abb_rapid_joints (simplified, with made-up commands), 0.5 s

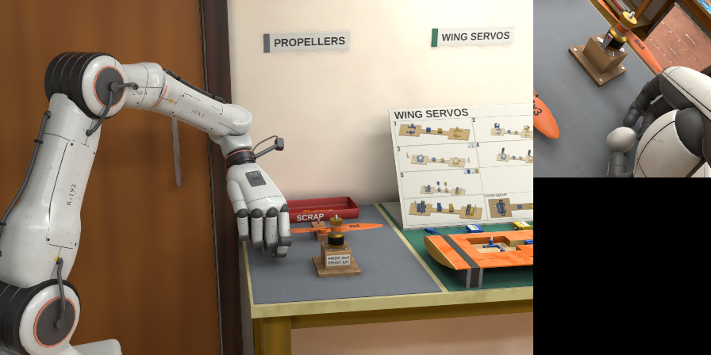R joints -42 21 94 -64 107 97, 510 241 4, 0 0 -100, 15 -99 0, 24, tips 23 34 154, 24 98 156, 9 62 105, -14 57 94, -30 56 85. Torso joints 360. Camera 189 -828 517, 27 92 -29, 96 -30 -3
MoveAbsJ [-42.2,20.9,94.3,-64.1,106.5,97.4], v10, fine, tool0;
g_MoveTo 24.3;
Set_thumb [23.2,34.4,154.2];
Set_index [23.6,98.2,156.2];
Set_middle [9.2,62.0,105.1];
Set_ring [-14.3,57.0,93.7];
Set_little [-30.2,55.9,84.7];
Set_torso [359.9];

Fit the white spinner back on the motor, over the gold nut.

MoveAbsJ [-42.1,20.9,94.2,-64.1,106.5,97.3], v10, fine, tool0;
g_MoveTo 14.0;
Set_thumb [24.2,40.4,154.2];
Set_index [24.5,88.9,156.2];
Set_ring [-14.6,57.1,94.0];
Set_little [-29.8,55.9,84.9];
